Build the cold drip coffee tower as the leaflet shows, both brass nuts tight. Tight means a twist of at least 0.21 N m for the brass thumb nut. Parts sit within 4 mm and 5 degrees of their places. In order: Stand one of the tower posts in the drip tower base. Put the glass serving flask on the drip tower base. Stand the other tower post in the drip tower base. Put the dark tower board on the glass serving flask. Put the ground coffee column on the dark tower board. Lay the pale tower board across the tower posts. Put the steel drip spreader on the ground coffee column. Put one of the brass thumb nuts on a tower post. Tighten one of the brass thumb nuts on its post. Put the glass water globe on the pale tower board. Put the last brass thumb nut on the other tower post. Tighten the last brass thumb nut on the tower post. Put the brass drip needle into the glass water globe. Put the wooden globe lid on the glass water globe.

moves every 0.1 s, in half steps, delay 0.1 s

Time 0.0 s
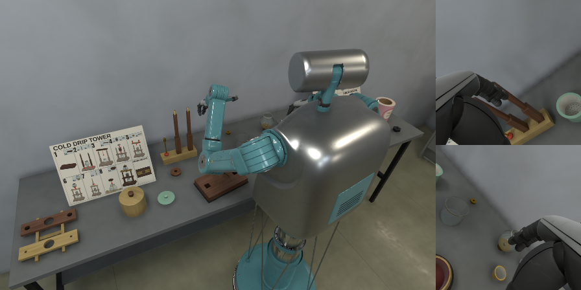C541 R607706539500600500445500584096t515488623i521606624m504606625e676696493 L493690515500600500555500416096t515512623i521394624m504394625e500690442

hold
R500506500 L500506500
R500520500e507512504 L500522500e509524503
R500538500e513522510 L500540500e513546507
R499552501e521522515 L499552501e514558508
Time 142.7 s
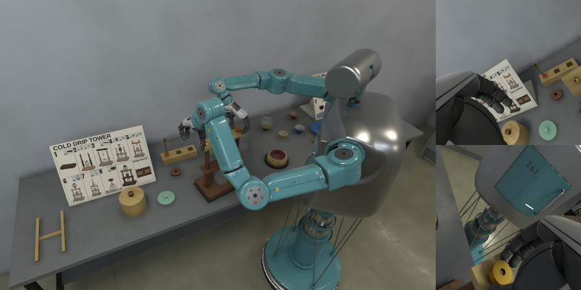C541 R528693501501600500587499451036t515521624i521572626m504573626e570647530 L483663441501600500570500429075t515498624i521409626m504409625e531665385

Rt500505500i500494500m500494500
Rt500507500i500494500m500494500
R499500501500502500500t500502499i500499499m500494499
Rm500494499
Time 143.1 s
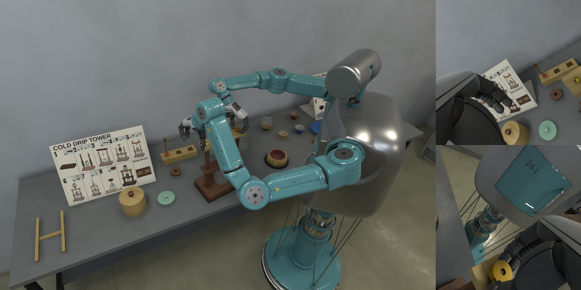C541 R528693501500600501587500451025t515526625i521566626m504564626e571647530 L483663442501600500570500429075t515498624i521409626m504409625e531665385

R500500500500502500500t501509498i500493498m500498499
R500500500500504500500t502516497i500489498m500497499
R500500500500514500500t502516496m500497498
R500500500500530500500
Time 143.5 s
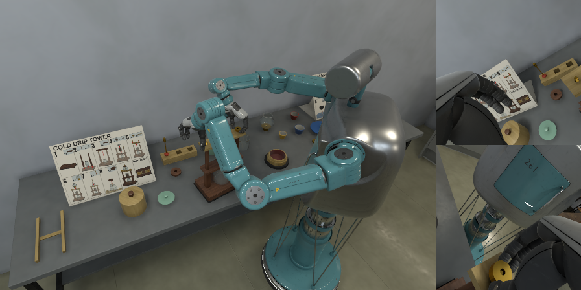C541 R528693501500600501585500448023t515527625i522565626m504563626e571647532 L483663442501600500570500429075t515498624i521409626m504409625e531665385

R500500500499562501500i499489497e520500576
R499500501499590501500m500496498
R500500503499606501500t502515496e556494620
R501500501499610501500t503517495i498487496m500495498
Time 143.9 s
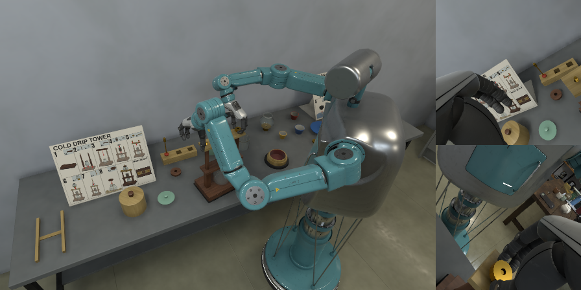C541 R528693501500600501551501414022t514527624i522565626m504563625e578647550 L483663442501600500570500429075t515498624i521409626m504409625e531665385

R503500500499610501500t503519495i498486496
R500500500496608501500t504519495e567466580
R500500500496604501500
R500500500497598503500e548428531
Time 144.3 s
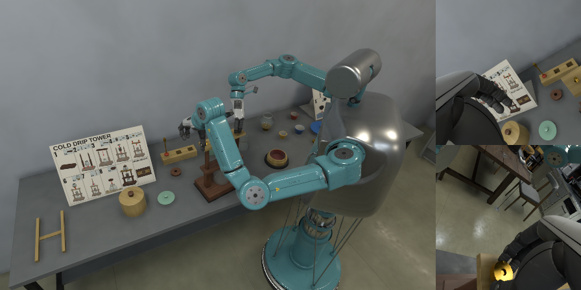C541 R528693502500600501476501403022t514527625i521565626m504563625e591640567 L483663442501600500570500429075t515498624i521409626m504409625e531665385

R501498499499588501500
R500498500499578501500
R500500500499572501500
R500498500499552501500e505438469
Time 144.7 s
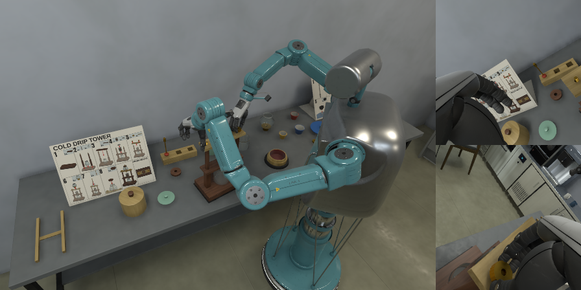C541 R528693502499600501424500435022t514527625i521565626m504563625e596624566 L483663442501600500570500429075t515498624i521409626m504409625e531665385

R500498500499526501500
Rt504517495i499488496
Rt503514497i499489497m501496499
hold
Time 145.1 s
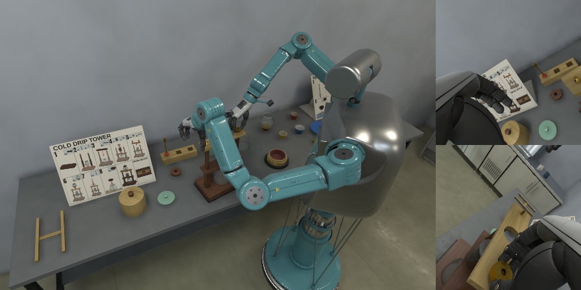C541 R528693502498600500414498449022t514527625i521565626m504563625e597620564 L483663442501600500570500429075t515498624i521409626m504409625e531665385

Rt502510498i500492498m500497499
Rt501503499i500498499m500499499
R501500499t500500499i500501500m500501500
R501500499501498499500t500499500i500501500m500502500
R500500500501496499500t500499500i500502500m500502500
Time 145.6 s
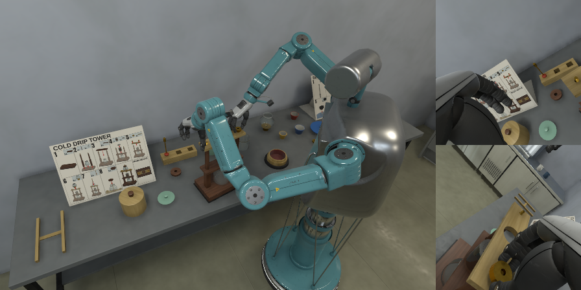C541 R528693501498600500414499448026t514525624i521566626m504565625e596620563 L483663442501600500570500429075t515498624i521409626m504409625e531665385

R500500500500486497500t500498500i500502500m500503500
R500500500499474496500t501495500i499507500m500506500
R500500500500456497500i500506500m500506500
R499500501500442500500t501498500i500503500
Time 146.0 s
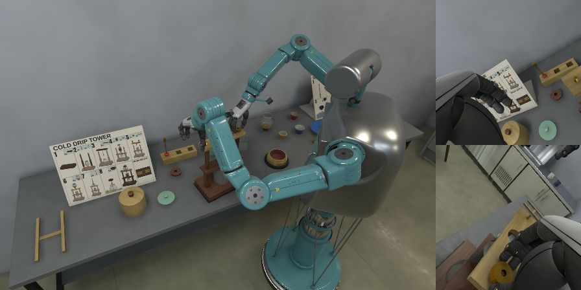C541 R528693501500600500425501434036t515521625i521572626m504570625e595626566 L483663442501600500570500429075t515498624i521409626m504409625e531665385

R499502501500434500500
R500502500499438499500i500499499
R501500499500460500500t500501500
hold
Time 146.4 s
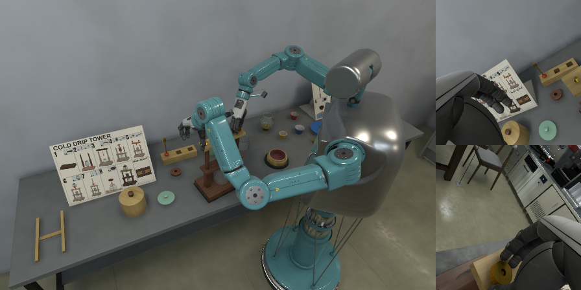C541 R528693501501600500457500410036t515521625i521572625m504572625e592638568 L483663442501600500570500429075t515498624i521409626m504409625e531665385

hold
R499500501500500500500
hold
Rt500501500m500499500
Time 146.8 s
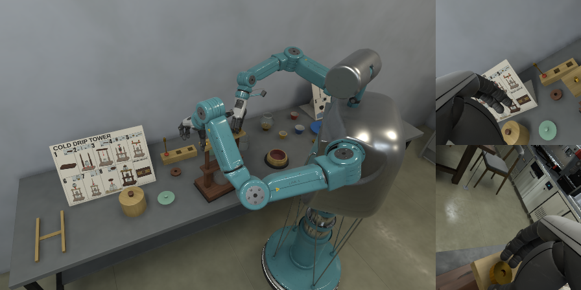C541 R528693501501600500458500409036t515521625i521572625m504572625e592638568 L483663442501600500570500429075t515498624i521409626m504409625e531665385

Rt500506500i500496500m500495500
R500500500500502500500
Rt500505500i500496500m500495500
Rt500500499i500496500m500495500
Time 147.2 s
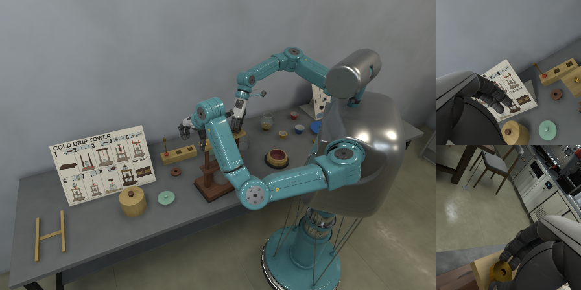C541 R528693501501600500457500410028t515526625i521568625m504568625e592638568 L483663442501600500570500429075t515498624i521409626m504409625e531665385

R500500500500502500500t500499500i500496500m500495500
Ri500501500m500494500
Rt500504499i500499499m500499499
R500502500500502500500t501512497i500495498m500498498
R500502500500510500500t501514496i499493498e504486499
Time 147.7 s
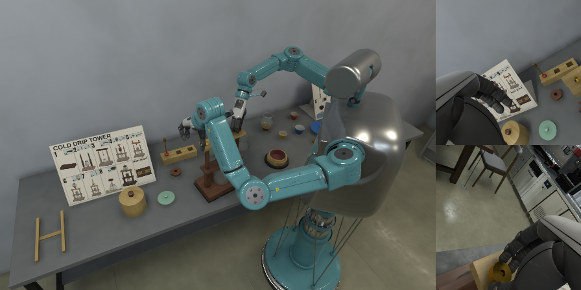C541 R528693501501600500456500410025t515525624i521566625m504564626e592638568 L483663442501600500570500429075t515498624i521409626m504409625e531665385

R500500500500522500500t501510498i499495499e510474501
R501500499500538500500t501511498i499494499m501496499
R500500500500552500500i500493499
R500500500500560500500
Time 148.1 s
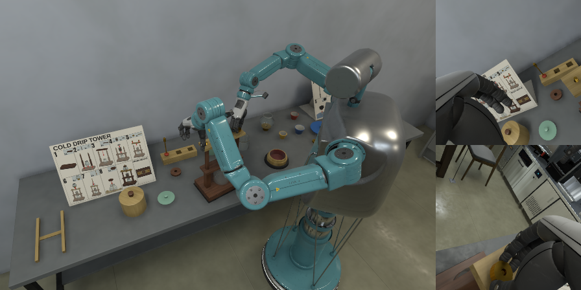C541 R528693501501600500439500421023t515527624i521566625m504564625e595630567 L483663442501600500570500429075t515498624i521409626m504409625e531665385

R501500499500562500500e510424467
R501500499500548500500
hold
hold
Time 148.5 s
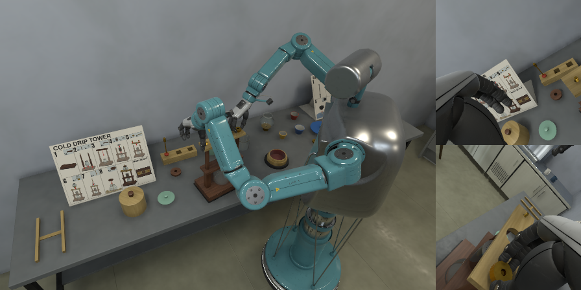C541 R528693501500600500416500446023t514527624i521565625m504564625e596620563 L483663441501600500570500429075t515498624i521409626m504409625e531665385

hold
hold
R500500500
Rt503510497i499494498
Rt501505499i500497499m500498499
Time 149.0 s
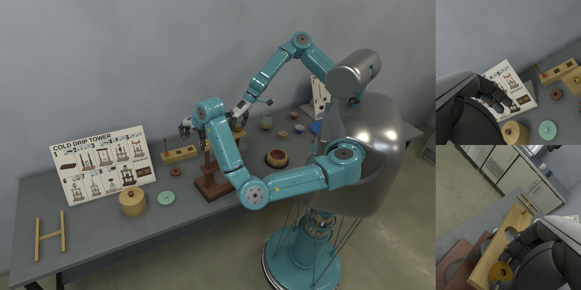C541 R528693501500600500414500448023t514527624i521565625m504564625e596619563 L483663442501600500570500429075t515498624i521409626m504409625e531665385

Rt499500500i500501500m500501500
Rt500499500
Rt500499500i500502500m500502500
R500500500500492500500t500498500i500502500m500502500
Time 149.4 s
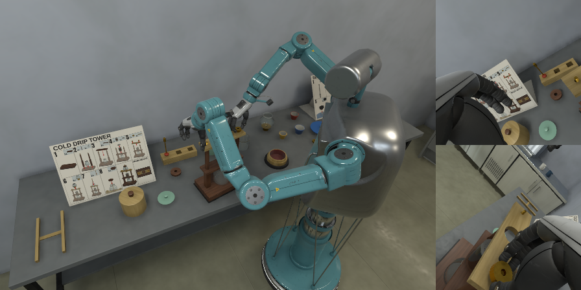C541 R528693501500600500414500448027t514525624i522567625m504566626e596619563 L483663442501600500570500429075t515498624i521409626m504409625e531665385

R499500501500480500500t500497500i500503500m500504500
R499500501500462500500t501496500i500504500m500506500e495556528
R499502499500440500500e489594537
R499502501500426500500t501499500e479616527 Le500500500
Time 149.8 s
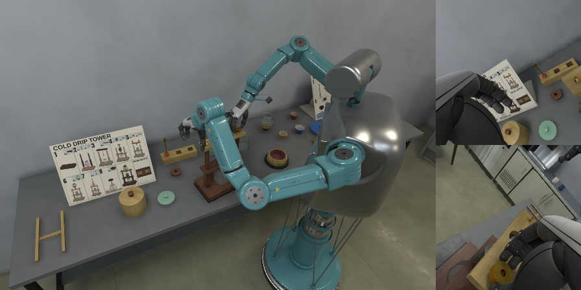C541 R528693501500600500431501428035t515521624i522571625m504572626e595630568 L483663442500600500570500429075t515498624i521409626m504409625e531665385

R499502504500414500500
R500500503500404500500
R500500497499398501500i499501500
R500500497499396501500
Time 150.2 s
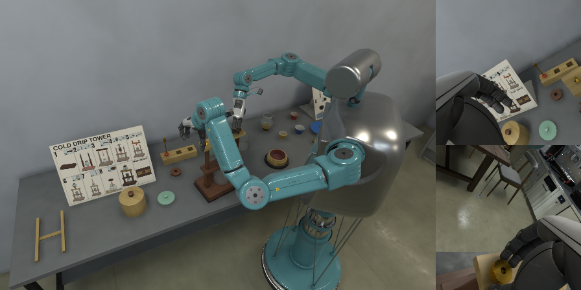C541 R528693502500600500490500401036t515521624i521572625m504572626e587647564 L483663442500600500570500429075t515498624i521409626m504409625e531665385

R499502499500396500500e437512413
R499502499503404500500
R500498497501440501500
R500500500503476500500
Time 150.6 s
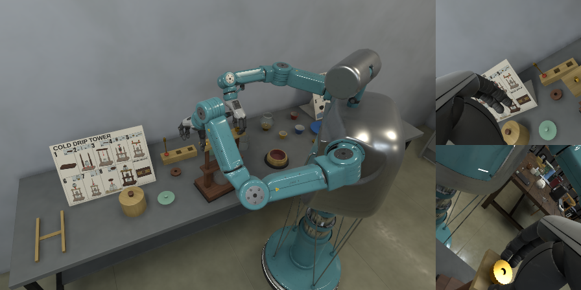C541 R528693501501600498550498413036t515521624i521572625m504572626e577649548 L483663441501600500570500429075t515498624i521409626m504409625e531665385

R500500503
hold
hold
Rt500505500i500496500m500494500
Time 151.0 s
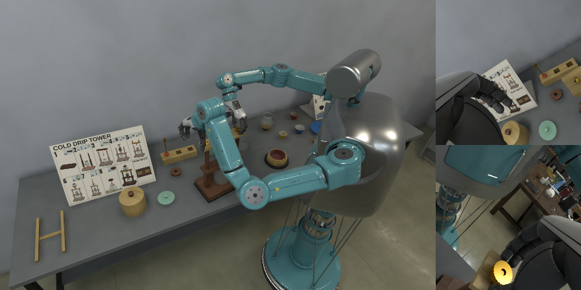C541 R528693501501600500552499414036t515521624i521572625m504572626e576649547 L483663442501600500570500429075t515498624i521409626m504409625e531665385

hold
R500500500500502500500t500505500i500496500m500494500
Rt500504500i500496500m500494499
R500500500500502500500t500499500i500496500m500494500
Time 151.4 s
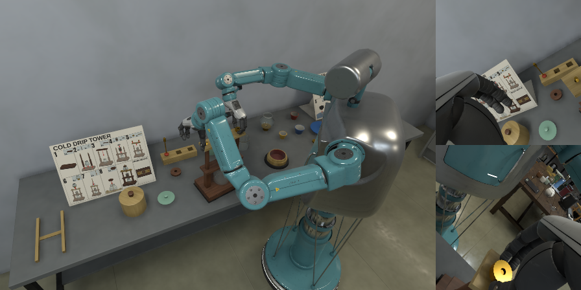C541 R528693501501600500551500414026t515526624i521568625m504565625e576649548 L483663442501600500570500429075t515498624i521409626m504409625e531665385

Rt500501500i501500500m500499500
Rt501511498i500496499m500498499
R499502501500504500500t502522494i500490497m500496497
R499500501500514500500t503527491i499484495m500492496
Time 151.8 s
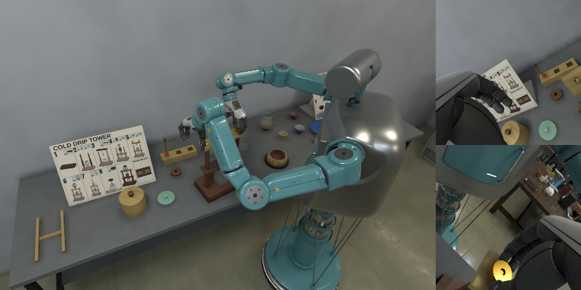C541 R528693501501600500550500414023t515527624i521567625m504564626e576649548 L483663442501600500570500429075t515498624i521409626m504409625e531665385

R500500500500530500500t502524492
R500500500500560503500t503524492i499483495m500490497e533494561
R501500501500584503500
R501500501499596501500t503525491m501491497e561478580
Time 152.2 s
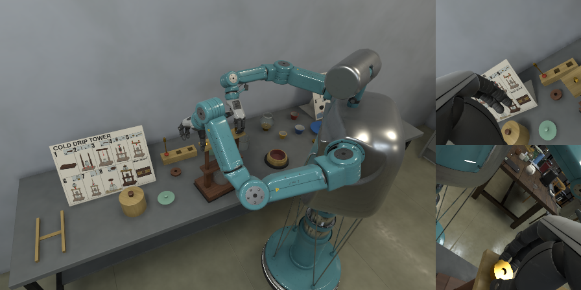C541 R528693502500600501513501401021t515528624i521565625m503563625e583648559 L483663442501600500570500429075t515498624i521409626m504409625e531665385

R500500500497600500500
R500500500497600500500
R500500500499596501500e544434529 Le500500500
R500500500499588501500
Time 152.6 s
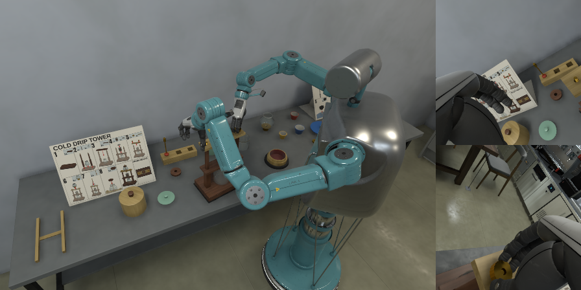C541 R528693502499600501446500416021t514528624i522565625m504564625e593639569 L483663442501600500570500429075t515498624i521409626m504409625e531665385

R501500499499580501500e518424490
R501500499496566501500
R500500500497538500500
hold
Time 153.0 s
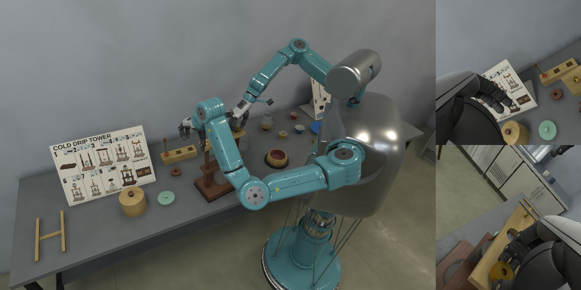C541 R528693501498600499415498448021t512529624i522565625m504564626e596627568 L483663441501600500570500429075t515498624i521409626m504409625e531665385

Rt507525491m500490496
hold
Rt507522493i499487496m500491497
R499500499500502500500t503509498i499495499m500496499
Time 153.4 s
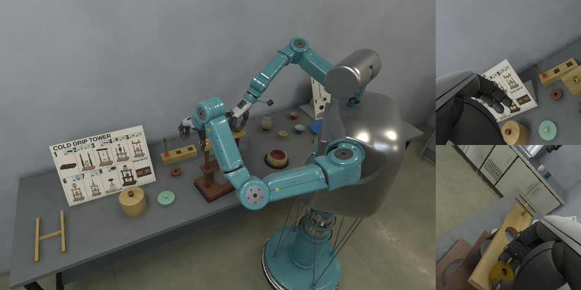C541 R528693502499600500414499448021t512529624i522565625m504564626e596627567 L483663442501600500570500429075t515498624i521409626m504409625e531665385

Rt499500500i500501500m501500500
Rt499499500i500501500m501501500
R499500501500504500500t500499500i500502500m500502500
R499500501500512500500t500499500i500502500m500503500e499484490
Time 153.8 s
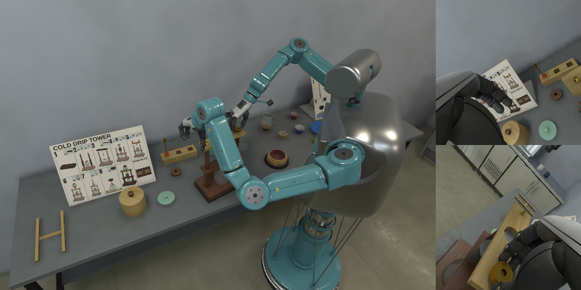C541 R528693502499600500414499450026t511526624i522567625m504566626e596627567 L483663442501600500570500429075t515498624i521409626m504409625e531665385

R500500500501522499500t501496500i500504500m500505500
R501500499500546497500t502492500i500508500m500508500e490494487
R501500499500574497500t503494500i499506500
R499500501500590500500i499503500
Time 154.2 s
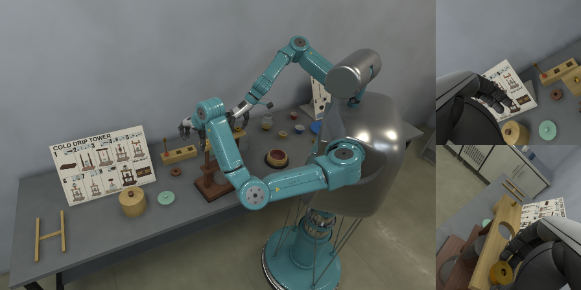C541 R528693502501600500402501480040t513519624i522574625m504573626e594624564 L483663442501600500570500429075t515498624i521409626m504409625e531665385

R499498499501596501500t502500500
R499498499501598501500
R500500500501598501500
R500500500500570500500e470492442
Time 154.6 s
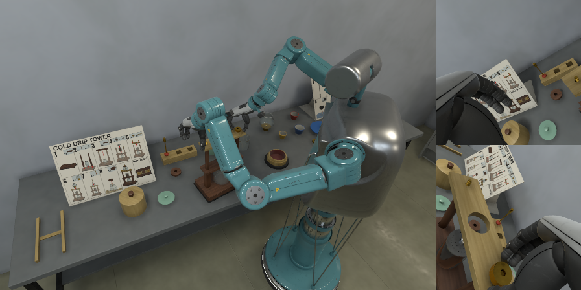C541 R528693502500600500412500547041t515519624i521574625m504574626e585621551 L483663442501600500570500429075t515498624i521409626m504409625e531665385

R501500499500532500500
R501500501
hold
R500502500501500499500
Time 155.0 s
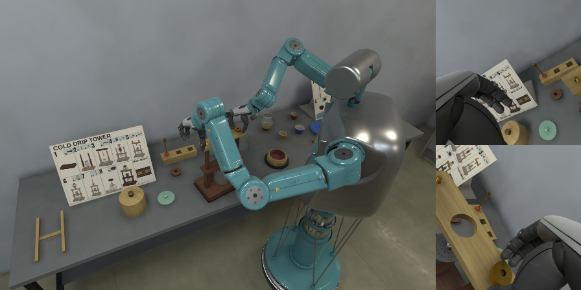C541 R528693502499600500419500559040t515519624i521574625m504574626e584621547 L483663442501600500570500429075t515498624i521409626m504409625e531665385

hold
R500500500
Rt500505500i500496500m500495499
Rt500506500i500495500m500494499
